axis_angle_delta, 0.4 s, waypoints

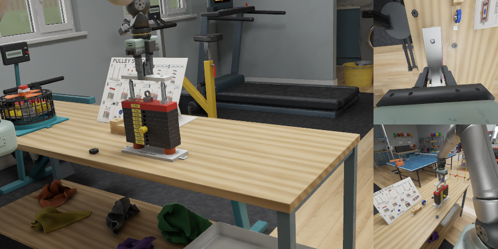R 488 -307 1053, 0 1 -100, 100 2 0, 36. Base. Camera -536 -1310 1294, 74 61 -28, 61 -78 -9

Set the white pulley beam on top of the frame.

position: 0.0 0.0 -0.8; gripper: 2.5
base: 0.0 0.0 0.0
